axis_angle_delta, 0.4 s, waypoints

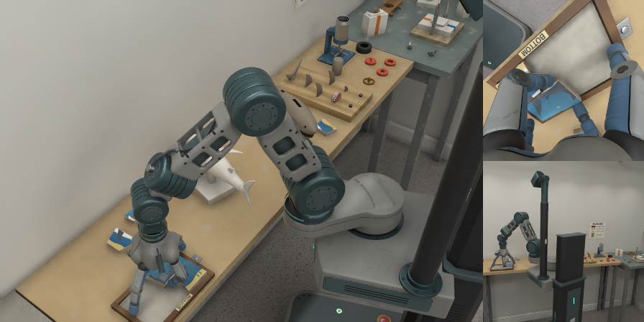R 507 254 29, 5 -3 -100, 97 -22 5, 51, tips 0 -34 157, 97 0 156, 0 36 157, -97 0 156. Base. Camera 126 918 1058, 20 -71 -67, -97 -26 -1

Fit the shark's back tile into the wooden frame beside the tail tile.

position: 0.0 0.0 0.2; gripper: 6.4; thumb: 0.0 -0.9 0.0; index: 0.4 0.0 -0.2; middle: 0.0 0.8 0.0; ring: -0.4 0.0 -0.2
base: 0.0 0.0 0.0
